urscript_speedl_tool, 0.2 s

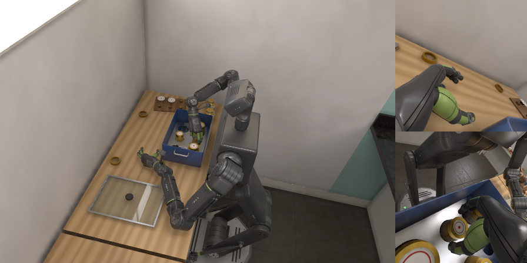R 108 1265 1319, 1 100 0, 30 -1 -96, 64, tips 14 6 124, 23 85 126, 6 85 125, -10 43 60, -22 41 54. L -165 1279 1200, 1 31 95, 100 1 -1, 76, tips 15 -1 124, 23 -92 126, 6 -93 125, -10 -40 66, -22 -39 60. Base. Camera 1348, 6 68 73, 100 -9 0

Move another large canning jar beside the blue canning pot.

speedl(in_tool([0.000, 0.000, 0.000, 0.00, 0.00, 0.00]), a=5) # right
rq_move(87) # right
set_thumb([0.005, 0.006, -0.002]) # right
set_index([0.000, 0.000, 0.000]) # right
set_middle([0.000, 0.000, 0.000]) # right
set_ring([0.000, -0.012, 0.015]) # right
set_little([0.004, -0.007, 0.013]) # right
speedl(in_tool([0.000, 0.000, 0.000, 0.00, 0.00, 0.00]), a=5) # left
rq_move(52) # left
set_thumb([0.000, 0.000, 0.000]) # left
set_index([0.000, 0.000, 0.000]) # left
set_middle([0.000, 0.000, 0.000]) # left
set_ring([0.000, 0.000, 0.000]) # left
set_little([0.000, 0.000, 0.000]) # left
set_base([0.000, 0.000, 0.00])
